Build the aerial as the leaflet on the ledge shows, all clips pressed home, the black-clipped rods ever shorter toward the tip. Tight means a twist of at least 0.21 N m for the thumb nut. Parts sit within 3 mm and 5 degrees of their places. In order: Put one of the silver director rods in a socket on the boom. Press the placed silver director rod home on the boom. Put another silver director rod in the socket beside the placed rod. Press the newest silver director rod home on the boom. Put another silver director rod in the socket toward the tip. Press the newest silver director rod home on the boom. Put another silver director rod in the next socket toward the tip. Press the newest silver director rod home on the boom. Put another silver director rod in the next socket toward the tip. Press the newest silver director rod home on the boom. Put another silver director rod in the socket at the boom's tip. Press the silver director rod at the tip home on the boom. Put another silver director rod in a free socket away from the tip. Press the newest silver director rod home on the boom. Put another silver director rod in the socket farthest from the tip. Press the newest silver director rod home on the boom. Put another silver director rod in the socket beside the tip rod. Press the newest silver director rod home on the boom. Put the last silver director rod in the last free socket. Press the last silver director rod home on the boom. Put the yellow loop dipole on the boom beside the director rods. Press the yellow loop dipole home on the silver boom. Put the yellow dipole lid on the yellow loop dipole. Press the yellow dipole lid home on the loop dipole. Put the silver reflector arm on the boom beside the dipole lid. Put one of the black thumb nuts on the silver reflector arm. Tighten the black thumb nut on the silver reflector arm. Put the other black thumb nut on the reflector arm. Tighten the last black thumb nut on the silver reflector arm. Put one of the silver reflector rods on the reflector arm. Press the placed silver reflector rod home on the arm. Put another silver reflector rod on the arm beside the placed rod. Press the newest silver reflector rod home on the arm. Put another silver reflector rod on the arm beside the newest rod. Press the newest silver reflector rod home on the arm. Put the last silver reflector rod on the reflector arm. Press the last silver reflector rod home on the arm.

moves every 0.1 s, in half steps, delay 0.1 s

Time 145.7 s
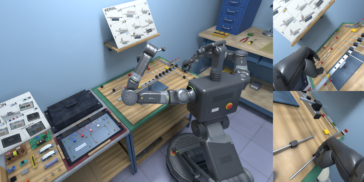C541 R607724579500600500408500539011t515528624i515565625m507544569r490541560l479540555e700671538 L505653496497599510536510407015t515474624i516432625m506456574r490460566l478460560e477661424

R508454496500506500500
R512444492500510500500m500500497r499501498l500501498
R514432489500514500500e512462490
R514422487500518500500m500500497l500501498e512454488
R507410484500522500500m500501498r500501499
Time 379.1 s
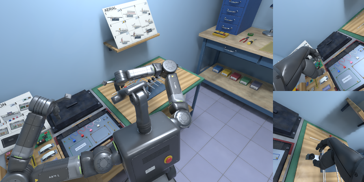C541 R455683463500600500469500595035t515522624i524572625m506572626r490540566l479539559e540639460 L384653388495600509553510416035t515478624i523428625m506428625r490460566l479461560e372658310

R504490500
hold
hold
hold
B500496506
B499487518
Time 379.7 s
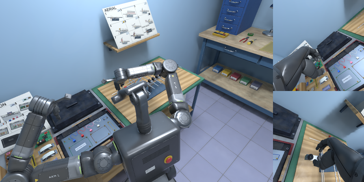C541 R455680463500600500469500595035t515522624i524572625m506572626r490540566l479539560e540638460 L384653388495600508553510416035t515478624i523428625m506428625r490460566l479461560e372658310

B498477532
B497468545
B497460556
B498454565
B498449572
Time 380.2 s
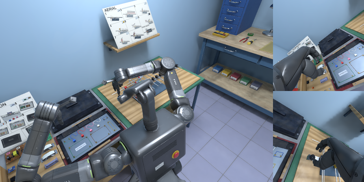C541 R453680461500600500457500590035t515522624i524572625m506572626r490540566l479539560e538638469 L392653377494600508563510423035t515478624i523428625m506428625r490460566l479461560e389658299

B498446576
B498446577
B498447575
B498450572
B498454566
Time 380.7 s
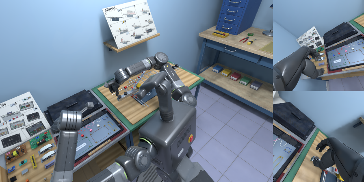C541 R449680456500600500434500576035t515522624i524572625m506572626r490540566l479539560e528638486 L412653359492600506582510443035t515478624i523428625m506428625r490460566l479461560e431658283

B498461555
B498469545
B498478531
B499488518
hold
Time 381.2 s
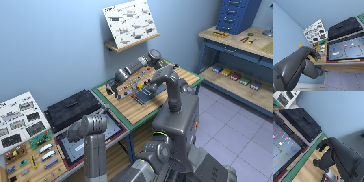C541 R447680452500600500421500562035t515522624i524572625m506572626r490540566l479539560e518638496 L429653350491600504591510460035t515478624i523428625m506428625r490460566l479461560e462658278

hold
hold
hold
hold
hold
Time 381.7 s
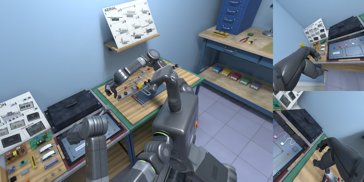C541 R446680451500600500421500561035t515522624i524572625m506572626r490540566l479539560e517638496 L429653348491600504592510461035t515478624i523428625m506428625r490460566l479461560e463658278

Rt500497500i499504501m500497498
Rt500488502i497515503m499484488
Rt500476501i495525501m499476472
Rt500472498i493526497m500478457 L502498500
Rt500479497i494517496m501491466
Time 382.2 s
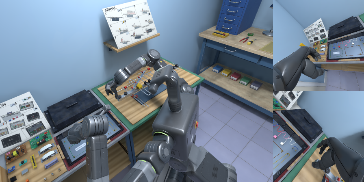C541 R446680451500600500421500561048t515509626i521589628m505554611r490540566l479539560e517638497 L429653349491600504591510461035t515478624i523428625m506428625r490460566l479461560e463658278

Ri498508497m501497481
Ri499503499m501499493
hold
hold
hold
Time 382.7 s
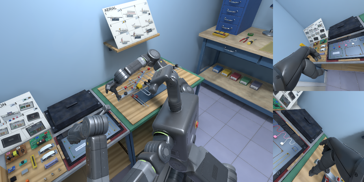C541 R446680451500600500421500561071t515488623i516605624m506543575r490540566l479539560e517638497 L429653349491600504591510461035t515478624i523428625m506428625r490460566l479461560e464658278

R502490512500496500500t500506502i499498501
R503486526500492500500t500512502i499492502
R504494546500488500500t501515501i500489501
R504510562500482500500t500511500i500487501
R507524578500476500500t500508499i500489500
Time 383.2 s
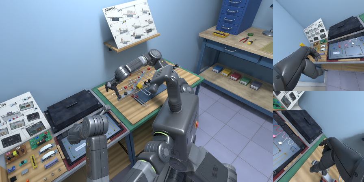C541 R446679456501600500418500557056t515499625i515597626m506543574r490540566l479539560e521639500 L429653349491600504591510461035t515478624i523428625m506428625r490460566l479461560e464658278

R509532590500472502500t500510500i500489500
R514532600500470502500t500513500i500489500e572548555
R516528601500470500500t500512500i500489500e576542547
R518524605500468500500t500499500i500499500e574540539
R518524603500466500500t500503499i500494499m500500499r500500499l500500499
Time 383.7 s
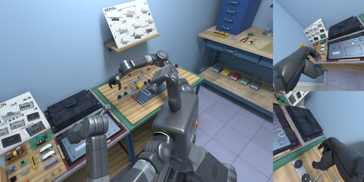C541 R448687480500600500406500535029t515516625i515579626m506543574r490540566l479539560e537651514 L429653349491600504591510461035t515478624i523428625m506428625r490460566l479461560e464658278

R516530603500466500500t500499500i500497500m500501500r499500500l501500500
R512536600500466502500t500504500i500495500
R514544598500468502500t500501500i500499500
R518552593500470500500t501507499i501493499m500500499r500500499l500501499
R523556581500474500500t500502500i500499500m500499500r501500500l500501500
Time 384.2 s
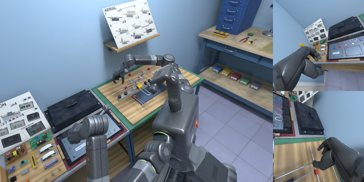C541 R451696506500600499400500505026t515518624i515574625m506544574r490540566l479539559e551663520 L429653349491600504591510461035t515478624i523428625m506428625r490460566l479461560e464659278

R529554569502478500500t500503500i500497500
R532552555502482502500t499499500i499502500l500500501e528522505
R530548545500486502500
R523540531500490500500t500499500
R519534519
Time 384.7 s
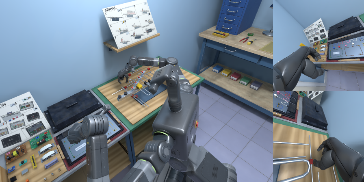C541 R458710524499600499401499486021t515521624i515572625m506543574r491540566l479539560e558670522 L429653349491600504591510461035t515478624i523428625m506428625r490460566l479461560e464658278

R510524512502498500500
R506516504500498500500
R504508500
hold
hold
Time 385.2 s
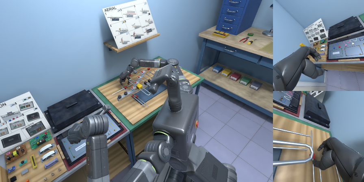C541 R460717527500600499401500483022t515521624i515572625m506543574r491540566l479539560e560673522 L429653349491600504591510461035t515478624i523428625m506428625r490460566l479461560e464658278

hold
hold
hold
R500496496
hold
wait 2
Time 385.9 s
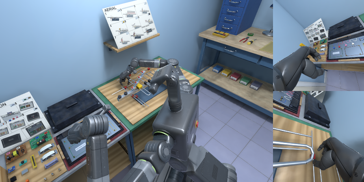C541 R460717527500600499401500483022t515521624i515572625m506543574r491540566l479539560e560673522 L429653349491600504591510461035t515478624i523428625m506428625r490460566l479461560e464658278

R500508498
R500518498502500500500
R500524498
R500524500
R502522500
R502518500t500502500i500498500
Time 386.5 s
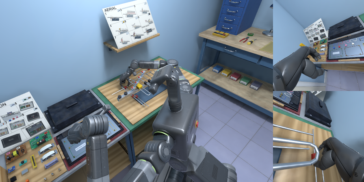C541 R459722526500600500401500483022t515521624i515572625m506543574r491540566l479539560e559675522 L429653349491600504591510461035t515478624i523428625m506428625r490460566l479461560e464658278

R502512500t500505500i500496500
R502510500
Rt500504500i500496500
Rt500503500i500496500
R502498498t500503500i500496500
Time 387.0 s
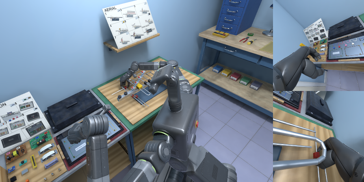C541 R459726527500600500401500483016t515525624i515569625m507543574r491540566l479539560e559676522 L429653349491600504591510461035t515478624i523428625m506428625r490460566l479461560e464658278

Rt500504500i500496500
Rt500501500i500498500
Rt500505499i501494499m500500499r499500499l500500499
Rt501510497i502489497m500500497r499500497l500500497
R500494500t501512496i502488496r500500497l501500497
R500488500t501513496i502487496m500500497r500500497
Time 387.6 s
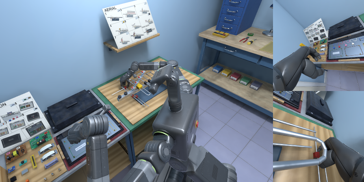C541 R459726526500600500401500483011t515528624i515565625m507543572r490540564l478540558e559676522 L429653349491600504591510461035t515478624i523428625m506428625r490460566l479461560e464658278

R500476498t501513497m500500497r500500497l501501498
R500468494m500500497r500500497l501500498
R498458490m500500497r500500497l500500498e496480500
R494448488500502502500m500500497r500500497l500500498
R489438484
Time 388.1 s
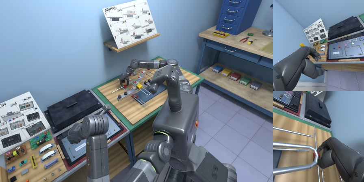C541 R459718525500600500401500483011t515528624i516565625m507543567r490540560l479540554e559674522 L429653349491600504591510461035t515478624i523428625m506428625r490460566l479461560e464658278

R485432479500504500500m500500497r500501498l500501498
R481420471500504500500
R481412467500506500500
R479404463500506500500i501488497m500501499r500501499l500501499e470454491
R476402457500508500500
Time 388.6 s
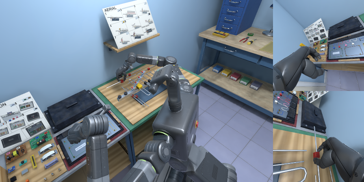C541 R454699519500600500401500488011t515528624i516565625m507543564r490541558l478541552e554667522 L429653349491600504591510461035t515478624i523428625m506428625r490460566l479461560e464658278

R478400453500510500500
R480402451500514500500m500501499r499501499l500500499
R486400446500516500500
R492404442500520500500e473442477
R504408436500526500500
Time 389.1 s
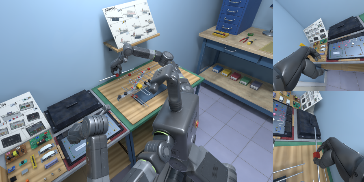C541 R449673506500600500400500499012t515528624i515565625m507545563r490542556l478542551e545655518 L429653349491600504591510461035t515478624i523428625m506428625r490460566l479461560e464658278

R515416429500532500500
R525424425500536500500
R531436423500538500500
R531448423500538500500
R529458427498538500500e491446468
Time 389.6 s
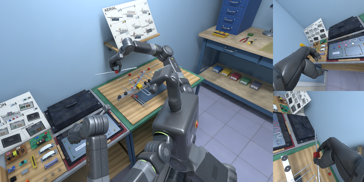C541 R453654487500600501404500530012t515528624i515565625m507545563r490542556l478542551e542640511 L429653349491600504591510461035t515478624i523428625m506428625r490460566l479461560e463659278

R530480445498538500500e497456474
R531500465500538500500
R531520485500538500500
R532526497498538500500
R532532503498538500500
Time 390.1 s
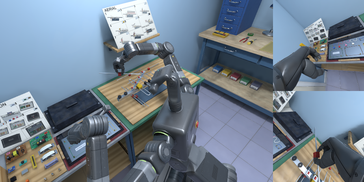C541 R461653476500600501420499560012t515528624i515565625m507545563r490542556l478542551e541630506 L429653349491600504591510461035t515478624i523428625m506428625r490460566l479461560e464658278

R532536505498538500500
R532538507500538500500
R532540509500538498500e508488494
R532544511500538498500e516480491
R533544513500538500500e512486494
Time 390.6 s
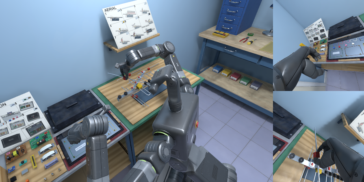C541 R469663477500600500446500584012t515528624i515565625m507545563r490542556l478542551e543629506 L429653349491600504591510461035t515478624i523428625m506428625r490460566l479461560e464658278

R531544513500536500500e508490496
R529544513500534500500e508488494
R526540511500530500500e504492496
R522538509500526500500e498500500
R518534507498520500500e496504502
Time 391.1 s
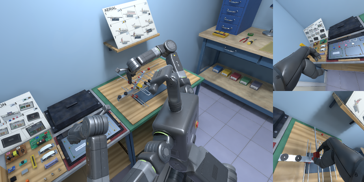C541 R476675480499600500474500597012t515528624i515565625m507545563r490542556l478542551e545626504 L429653349491600504591510461035t515478624i523428625m506428625r490460566l479461560e464659278

R516532507498516498500e500498498
R510522506500510498500e502492494
R506514504500506500500e502490492
R504506500
R504504500
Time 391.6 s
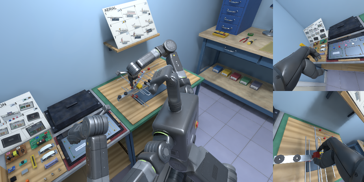C541 R478682482500600500485500599012t515528624i515565625m507545563r490542556l478542551e545626503 L429653349491600504591510461035t515478624i523428625m506428625r490460566l479461560e463659278

hold
hold
hold
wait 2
R504498504
hold
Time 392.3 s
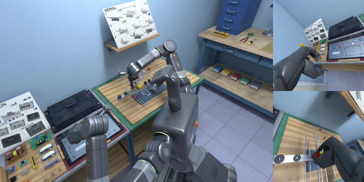C541 R478682481500600499485501599012t515528624i515565625m507545563r490542556l478542551e545625503 L429653349491600504591510461035t515478624i523428625m506428625r490460566l479461560e463659278

hold
hold
R502502500500498502500t500512497i502486496r500501500
R502506500498496504500
R504508502
R504508502
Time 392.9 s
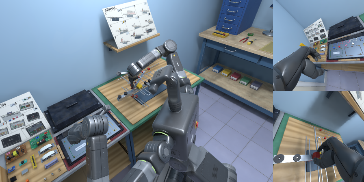C541 R478683482499600499483501599012t515528624i515565625m507545563r490543556l478542551e546626504 L429653349491600504591510461035t515478624i523428625m506428625r490460566l479461560e463659278

R502508500
R502506500
R502506500
R502506502
R502504502
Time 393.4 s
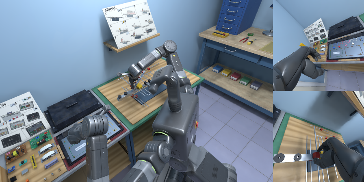C541 R478686482498600499483501599012t515528624i515565625m507545563r490543556l478542551e546627505 L429653349491600504591510461035t515478624i523428625m506428625r490460566l479461560e463659278

R504502502
hold
hold
hold
R502500502t500507499i501494499
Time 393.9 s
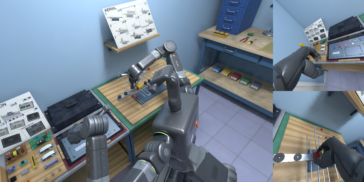C541 R479686482498600499483501599012t515528624i515565625m507545563r490543556l478542551e546628505 L429653349491600504591510461035t515478624i523428625m506428625r490460566l479461560e463659278

Rt501500500i500499500
Rt500499500i500501500
R502494500t500499500i500501500
R502486500t500498500i500502500
R502480500t500498500i500503500
R502478502502500500500t500495500i500506500m500499504r500498503l500499503
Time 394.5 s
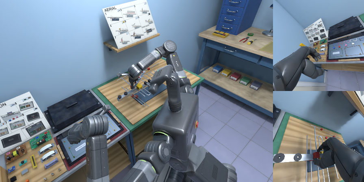C541 R478686482498600499483501599016t515525625i515567626m507545563r490543556l478542551e546627505 L429653349491600504591510461035t515478624i523428625m506428625r490460566l479461560e463659278

R502478506508500500500t500499500i500502500m500499506r500497504
R500482512518500501500m500500506r500498506l501498506
R499486516526500503500m499500506r500500504l501500504
R499494518528500503500m500500502r500500502
R499498518526500503500m500500502r500500502l500500502e489484484
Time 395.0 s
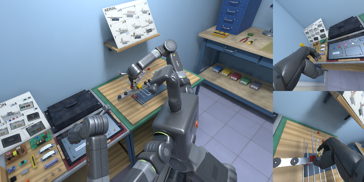C541 R478681484498599510483490598019t515523625i515570626m506544570r490540562l478540556e545625503 L429653349491600504591510461035t515478624i523428625m506428625r490460566l479461560e463659278

R500504512m500500502r500500502
R502506504m500499503r500500502
R502510502500500500500m500500502r500500502l501500501
R502514502m500500502
R502520504l500499501
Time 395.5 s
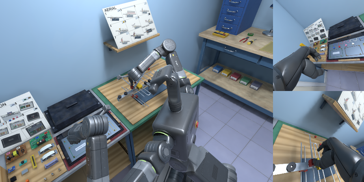C541 R477682487496598522483478596018t515524624i515570626m507543573r490540565l479540559e543623501 L429653349491600504591510461035t515478624i523428625m506428625r490460566l479461560e464658278

R502526506l500499501
R500530504
R500536504t499496501
R502534512502500496500t500494502
R505532520t500491503
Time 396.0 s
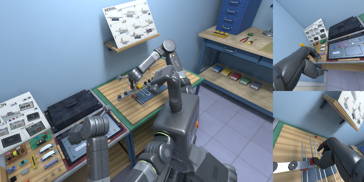C541 R477683485494598521483478596012t515530622i515570626m507543574r490540566l478539560e543624501 L430653348491599505591510461035t515478624i523428625m506428625r490460566l479461560e464658278

R499532520t500490503
R493534516t499490503
R493536514
Rt501491503
R498536512t503491503
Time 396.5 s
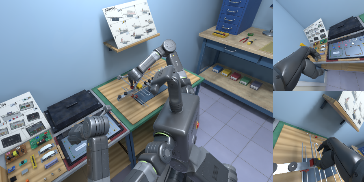C541 R477682486495598521483479596016t513525623i515570626m507543574r490540566l478539560e543624502 L430653348491599504591510461035t515478624i523428625m506428625r490460566l479461560e463658278

hold
R500536510t505491503
R504526508t505491502
R508512504t506491502
R508494502t506491501
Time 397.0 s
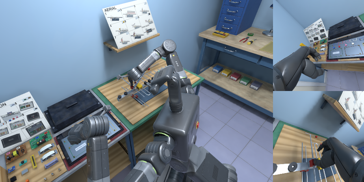C541 R477682487495598520483479596017t513525625i515570626m507543574r490540566l478539560e543624502 L430653348491599504591510461035t515478624i523428625m506428625r490460566l479461560e463658278

R504478504t504490501i500501500e506484490
R493470520502502500500t502490500i500503500e510488494
R486472543500504500500t498501499
R481496571496508500500t497505499
R484518595496510500500t497506499
